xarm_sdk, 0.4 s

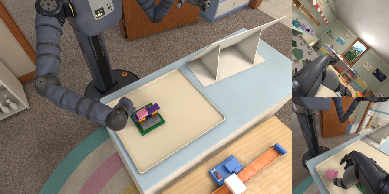R 488 -264 879, -41 -10 -91, -24 97 0, 30, tips 15 16 124, 15 77 125, 6 44 74, -10 40 66, -21 39 60. L 485 212 1166, 52 -86 -1, -84 -51 -18, 96, tips 15 12 123, 21 -106 124, 4 -106 125, -13 -107 122, -28 -104 102. Camera 906 -481 1662, -40 38 -84, 72 70 -3
right.set_servo_cartesian([488.4, -264.5, 878.9, 179.8, -24.7, -165.8])
right.set_gripper_position(262)
right.move_thumb(14.9, 16.0, 124.4)
right.move_index(15.3, 77.3, 125.2)
right.move_middle(6.3, 43.8, 74.3)
right.move_ring(-9.8, 40.1, 66.0)
right.move_little(-21.3, 39.0, 59.7)
left.set_servo_cartesian([485.1, 211.7, 1165.8, -94.3, -79.4, -144.7])
left.set_gripper_position(850)
left.move_thumb(15.0, 12.0, 123.1)
left.move_index(21.1, -105.6, 124.2)
left.move_middle(4.0, -106.2, 125.3)
left.move_ring(-12.6, -106.9, 121.5)
left.move_little(-28.1, -104.4, 102.2)

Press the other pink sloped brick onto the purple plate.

right.set_servo_cartesian([486.9, -265.0, 873.1, 180.0, -24.7, -163.3])
right.move_thumb(14.9, 16.1, 124.5)
right.move_index(15.2, 77.9, 125.2)
right.move_middle(6.3, 43.9, 74.4)
right.move_ring(-9.9, 40.0, 65.8)
right.move_little(-20.9, 39.2, 59.3)
left.set_servo_cartesian([485.0, 211.6, 1165.6, -94.2, -79.4, -144.7])
